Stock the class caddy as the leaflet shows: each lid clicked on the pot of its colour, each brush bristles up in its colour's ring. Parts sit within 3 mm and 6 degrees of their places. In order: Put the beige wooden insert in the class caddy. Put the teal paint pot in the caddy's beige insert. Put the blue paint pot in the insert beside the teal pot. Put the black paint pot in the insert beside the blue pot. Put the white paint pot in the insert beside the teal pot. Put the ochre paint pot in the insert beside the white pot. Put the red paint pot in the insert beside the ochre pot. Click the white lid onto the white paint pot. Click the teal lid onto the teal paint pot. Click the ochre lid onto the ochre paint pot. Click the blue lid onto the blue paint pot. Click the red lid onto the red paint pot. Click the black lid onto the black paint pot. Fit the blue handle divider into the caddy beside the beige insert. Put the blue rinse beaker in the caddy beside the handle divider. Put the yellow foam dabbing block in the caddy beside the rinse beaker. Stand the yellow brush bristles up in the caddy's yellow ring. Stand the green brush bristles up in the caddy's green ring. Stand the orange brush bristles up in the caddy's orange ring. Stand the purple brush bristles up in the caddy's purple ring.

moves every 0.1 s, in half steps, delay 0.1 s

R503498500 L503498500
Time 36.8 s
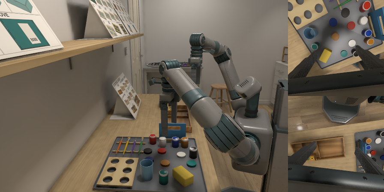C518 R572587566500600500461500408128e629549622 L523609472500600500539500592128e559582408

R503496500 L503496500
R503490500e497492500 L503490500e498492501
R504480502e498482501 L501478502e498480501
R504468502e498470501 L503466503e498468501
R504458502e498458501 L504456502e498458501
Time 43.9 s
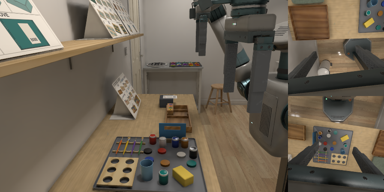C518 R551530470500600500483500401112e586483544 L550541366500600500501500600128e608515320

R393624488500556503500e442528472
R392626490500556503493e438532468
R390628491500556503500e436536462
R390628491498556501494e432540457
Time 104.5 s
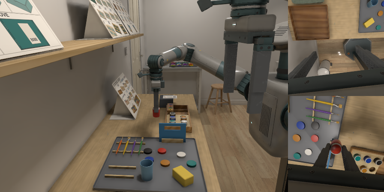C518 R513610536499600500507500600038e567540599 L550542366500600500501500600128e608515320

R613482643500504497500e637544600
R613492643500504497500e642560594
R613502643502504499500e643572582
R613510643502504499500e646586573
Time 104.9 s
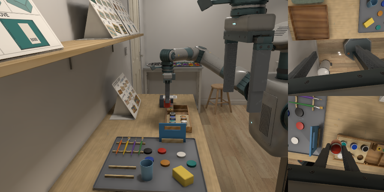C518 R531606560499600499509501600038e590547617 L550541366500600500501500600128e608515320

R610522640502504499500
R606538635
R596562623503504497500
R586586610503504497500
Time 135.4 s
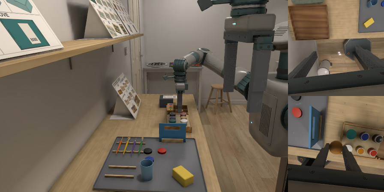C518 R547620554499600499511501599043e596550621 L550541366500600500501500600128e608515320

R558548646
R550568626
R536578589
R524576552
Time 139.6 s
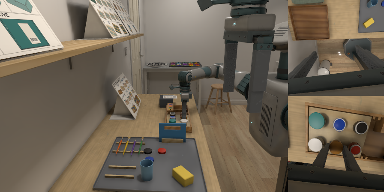C518 R558643582499600500513500599043e628578631 L550541366500600500501500600128e608515320

R503502500500500500507
hold
hold
R503484497
R502460496
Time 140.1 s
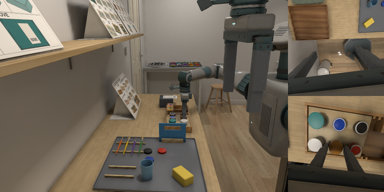C518 R558644582499600500513500599050e628578631 L550541366500600500501500600128e608515320

R491430482
R476404458
R457400427500498500500
R440412397e370398469
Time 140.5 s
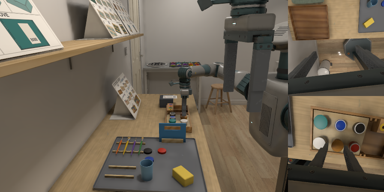C518 R557634579499600500513500599050e624575631 L550541367500600500501500600128e608515320

R428434376500496497500e350386454
R421454363e342386437
R419472358499496498503e340402423
R417486356e345414409
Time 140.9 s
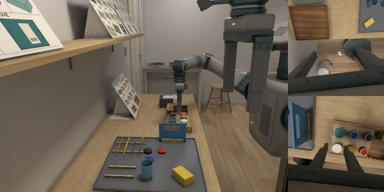C518 R546622561500600501511499599050e602557624 L550541366500600500501500600128e608515320

R416494354498496501500
R416498354
R415500353
R415500353497496503500e372468377
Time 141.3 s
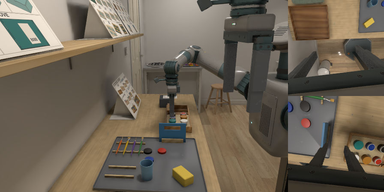C518 R532620537501600501510499600053e576544608 L550541366500600500501500600128e608515320

R415502356e382476372
R416506357e392484369
R416512360498496501503e399496365
R418520363e408508366
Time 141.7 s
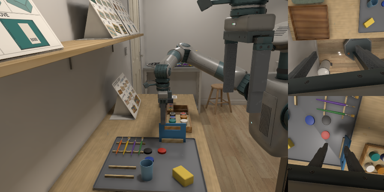C518 R517620513500600501508499600053e556539587 L550541366500600500501500600128e608515320

R421532371e417522372
R427550381497498503500e426534380
R443562407
R463568438
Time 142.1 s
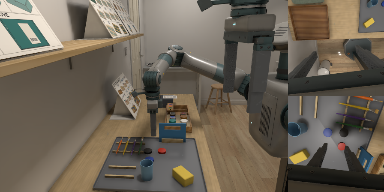C518 R504625491501600501506499600056e541541565 L550542366500600500501500600128e608515320

R481556469
R491536489
hold
hold
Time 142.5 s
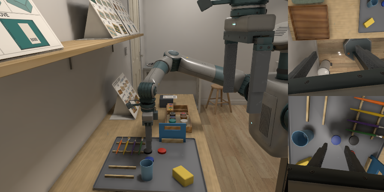C518 R500635482501600500506500600056e536546556 L550542366500600500501500600128e609515320

hold
hold
hold
hold
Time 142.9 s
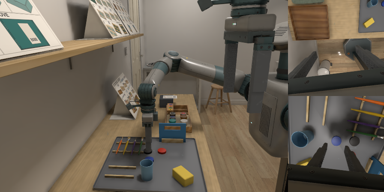C518 R499635482500600500506500600056e536547556 L550542366500600500501500600128e609515320

R502498506
hold
hold
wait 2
R501528502500498500500
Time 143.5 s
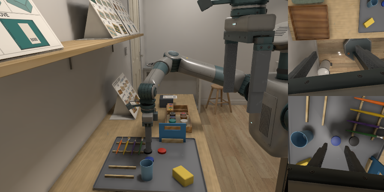C518 R499635483500600500506500600056e536547557 L550542366500600500501500600128e609515320

R501558502
R501590502
R501600502
R501586502
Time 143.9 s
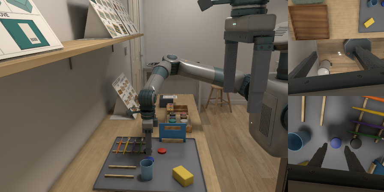C518 R499645483500600500505500600056e535551556 L550542366500600500501500600128e609515320

R504562502
R503534503501500502500
R504514502501500502460
R503504500500500500460
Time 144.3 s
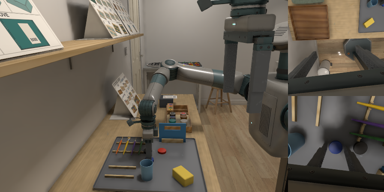C518 R499656483500600500505500600056e533558555 L550542366500600500501500600128e609515320

R501500502500500500460
R501498502500500500490
R501494502500500500490
R501472502500500500490
R504440505
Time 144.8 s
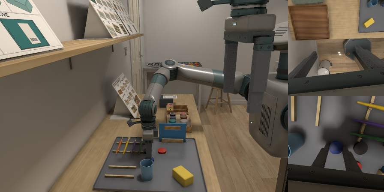C518 R499656483500600501505499600043e533559555 L550542366500600500501500600128e608515320

R508400517e521440519
R516372536
R527364563500502500500
R540370591
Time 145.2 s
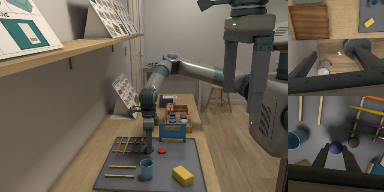C518 R500640486499600500505500600043e536550558 L550542366500600500501500600128e609515320

R550394619
R558420638500502497500
R563448652500504497500e594484632
R567468659e602498633
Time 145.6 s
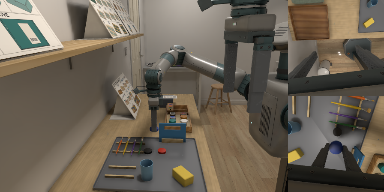C518 R508623505499600500506500600043e547541576 L550542366500600500501500600128e608515320

R569484663502504499500e608512631
R570494664e616526628
R569498665502504499500e622536620
R569500665e629544612
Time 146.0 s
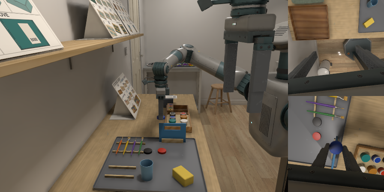C518 R519620532499600500508500600043e565541598 L550541366500600500501500600128e608515320

R568504664502504499500
R567510659
R567520657502504499500
R563530652
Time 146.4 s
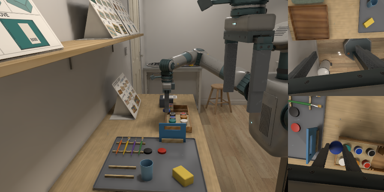C518 R529620558499600500510501599043e587550617 L550541366500600500501500600128e608515320

R558550638
R551568621503502497500
R536578584
R523572548502502499500
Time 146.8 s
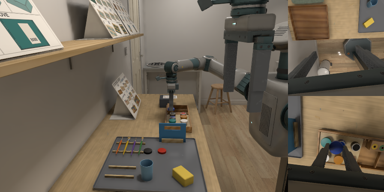C518 R538629580500600500512500599043e607564627 L550541367500600500501500600128e608515320

R511550520
hold
hold
R503500500
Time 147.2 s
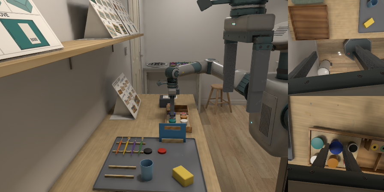C518 R539637584500600500512500599043e612569629 L550541366500600500501500600128e608515320

hold
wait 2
R502498499
R502498496e496490498
hold
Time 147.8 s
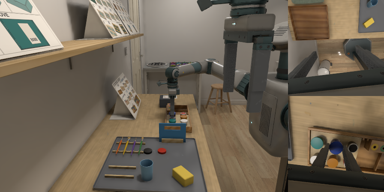C518 R540637585500600500512500599043e612569629 L550541366500600500501500600128e608515320

hold
hold
hold
R502498499
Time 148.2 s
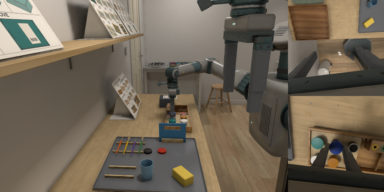C518 R540637584500600500512500599043e612568629 L550541366500600500501500600128e608515320

hold
R503500497
R506504498
R507512497
R507522499
R504526499
R503524500
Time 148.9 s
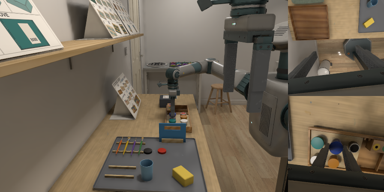C518 R540639584500600500512500599043e612568629 L550541366500600500501500600128e608515320

R502518499500500503500
R502514499
R502510499
hold
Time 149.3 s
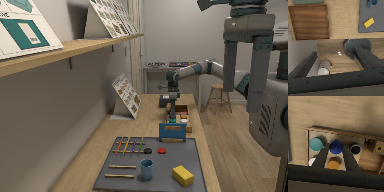C518 R540643584500600500512500599043e613570629 L550541366500600500501500600128e608515320

hold
hold
R503508500
R503512500
R503516500
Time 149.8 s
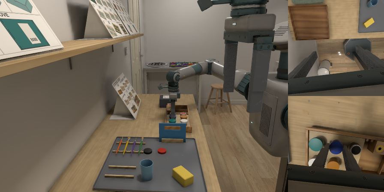C518 R540643584499600500512500599043e613570629 L550541366500600500501500600128e608515320

R502516499
hold
R503516500499500498500
R504510499
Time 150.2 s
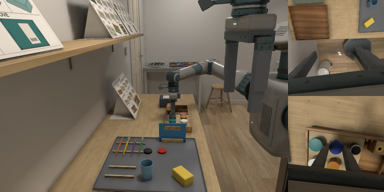C518 R540643584499600501512500599043e613570629 L550541366500600500501500600128e608515320

R504504499
R504502499
hold
hold
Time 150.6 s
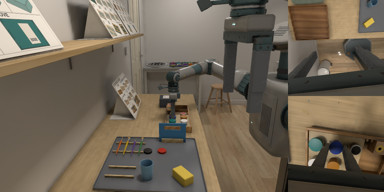C518 R540643584499600500512500599043e613570629 L550542366500600500501500600128e608515320

hold
hold
R502502499499500498510
R502502499499500498507
hold
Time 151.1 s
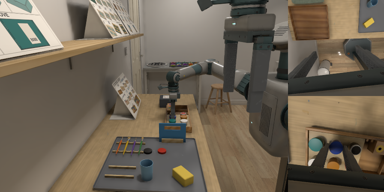C518 R540643584499600500512500599054e613570629 L550541366500600500501500600128e608515320

hold
R503484497
R502458496
R496428480
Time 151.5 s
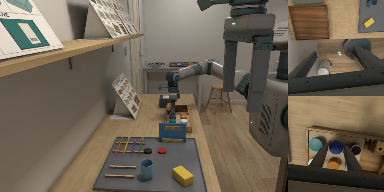C518 R540642584500600500512500599050e612570629 L550541366500600500501500600128e608515320

R488404453
R478400418500498500500e430432474
R467412385500496500500
R460434361502496499503
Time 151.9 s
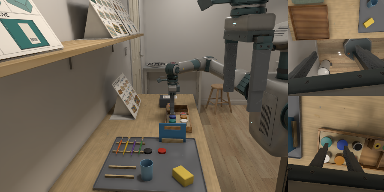C518 R538628575499600500512500599050e608564627 L550541367500600500501500600128e608515320

R457456347502496499500
R456474340500496500500e365424419
R455486339e368432409
R455494339497496500500e370440399
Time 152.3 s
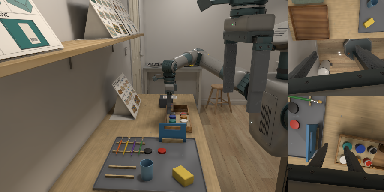C518 R530621550500600501510499600053e587550617 L550542366500600500501500600128e608515320

R455500341497496500500e374454391
R456508343497496500500e379466385
R455516346e386476381
R457530355498496501503e395492382
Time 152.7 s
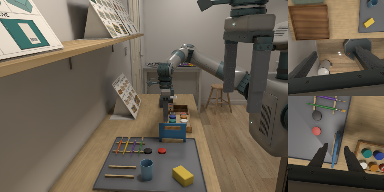C518 R523621524501600501507499600053e566541599 L550542366500600500501500600128e608515320

R461548369e407506390
R472562402
R484570441
R493558475
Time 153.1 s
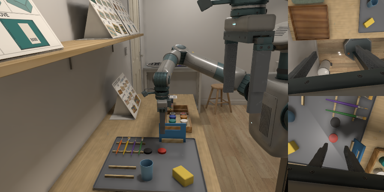C518 R517629503501600501506499600056e550540580 L550542366500600500501500600128e608515320

R499536496
R501516502
hold
hold
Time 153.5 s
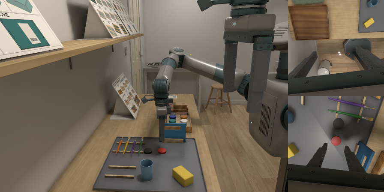C518 R516635502500600501506499600056e547544577 L550541366500600500501500600128e608515320

hold
hold
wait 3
R501498504
hold
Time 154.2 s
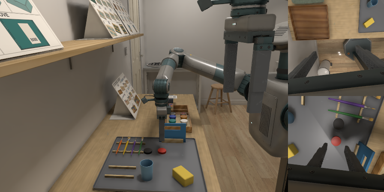C518 R516635502500600500506500600056e547545578 L550542366500600500501500600128e608515320

hold
hold
hold
R504528502
R506560501498498501500
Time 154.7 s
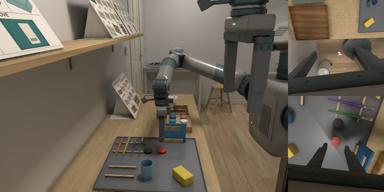C518 R516635502500600500506500600056e547545578 L550542366500600500501500600128e608515320

R506590501
R503600500e478556492
R502586499
R501562502
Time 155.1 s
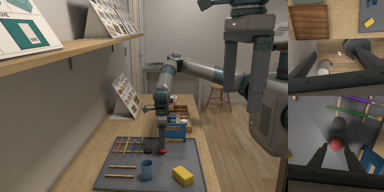C518 R516650502500600500505500600056e544552577 L550542366500600500501500600128e608515320

R503534500
R504516502500500500460
R501504502500500500460
R501500502500500500460
